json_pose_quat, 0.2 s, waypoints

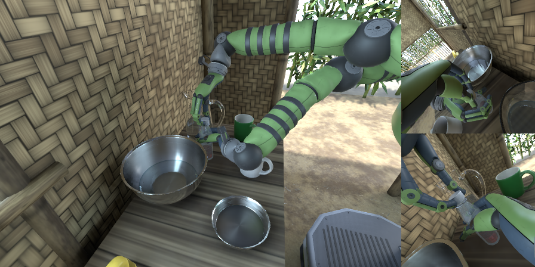R 839 74 82, 90 -10 -42, -11 -99 0, 20, tips 15 24 148, 23 62 143, 6 57 143. L 809 52 173, 0 5 -100, -29 -96 -4, 29, tips 16 -22 148, 23 -64 144, 5 -66 144. Camera 615 634 528, 28 -77 -56, -95 -31 -5
{"right": {"position": [0.839, 0.074, 0.082], "rotation": [0.031, 0.841, -0.046, 0.539], "gripper": 0.020, "thumb": [0.015, 0.024, 0.148], "index": [0.023, 0.062, 0.143], "middle": [0.006, 0.057, 0.143]}, "left": {"position": [0.809, 0.052, 0.173], "rotation": [0.023, -0.989, 0.146, 0.004], "gripper": 0.029, "thumb": [0.016, -0.022, 0.148], "index": [0.023, -0.064, 0.144], "middle": [0.005, -0.066, 0.144]}}

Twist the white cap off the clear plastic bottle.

{"right": {"position": [0.840, 0.073, 0.082], "rotation": [0.028, 0.841, -0.047, 0.538], "gripper": 0.006, "thumb": [0.018, 0.037, 0.147], "index": [0.022, 0.055, 0.141], "middle": [0.006, 0.051, 0.142]}, "left": {"position": [0.808, 0.053, 0.172], "rotation": [0.022, -0.989, 0.148, 0.007], "gripper": 0.031, "thumb": [0.016, -0.021, 0.148], "index": [0.023, -0.065, 0.143], "middle": [0.005, -0.069, 0.143]}}
